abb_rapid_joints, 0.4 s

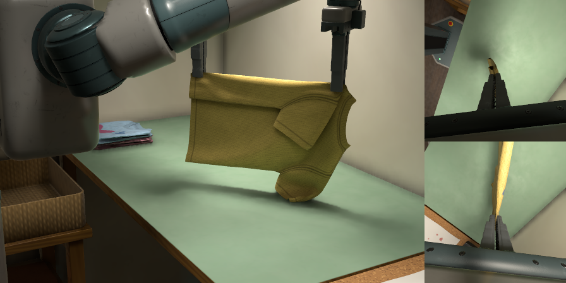R joints 115 26 -109 89 -67 83 -67, 642 -126 1053, 0 0 -100, 82 57 0, 4. L joints 128 36 -113 127 116 -74 26, 451 149 1053, 0 0 -100, 82 57 0, 3. Torso joints 662. Base. Camera -209 -1188 1332, 44 85 -29, 89 -46 0
T_ROB_R: MoveAbsJ [115.5,25.7,-108.9,89.2,-67.0,83.4,-66.5], vmax, fine, tool0;
T_ROB_R: g_MoveTo 3.9;
T_ROB_L: MoveAbsJ [128.5,36.1,-113.3,126.8,115.6,-73.6,25.5], vmax, fine, tool0;
T_ROB_L: g_MoveTo 3.4;
Set_torso [662.2];
Set_base [0.0,0.0,0.0];

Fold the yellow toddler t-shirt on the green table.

T_ROB_R: MoveAbsJ [112.9,22.3,-110.1,84.4,-67.9,81.5,-68.3], vmax, fine, tool0;
T_ROB_R: g_MoveTo 1.0;
T_ROB_L: MoveAbsJ [126.0,37.5,-116.1,124.8,112.0,-72.7,22.4], vmax, fine, tool0;
T_ROB_L: g_MoveTo 0.2;
Set_base [-0.2,0.0,0.0];
